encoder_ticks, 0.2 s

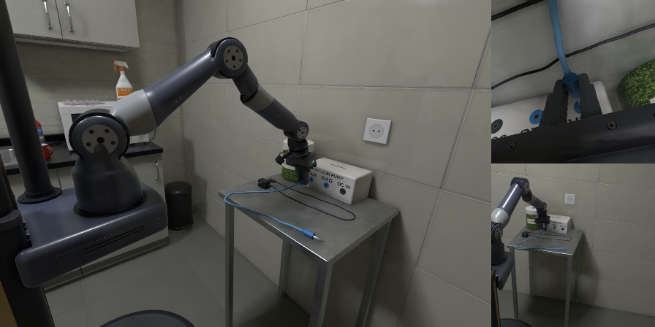R joints 19 64 58 6 38 -15, 685 -206 52, 34 -5 -94, 16 99 0, 16. Torso joints 530. Base. Camera -113 -610 402, 71 63 -31, 67 -74 3
2269,2779,2713,2114,2476,1883,16,530,0,0,2048

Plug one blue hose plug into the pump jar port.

2267,2803,2661,2109,2504,1891,0,529,0,0,2048
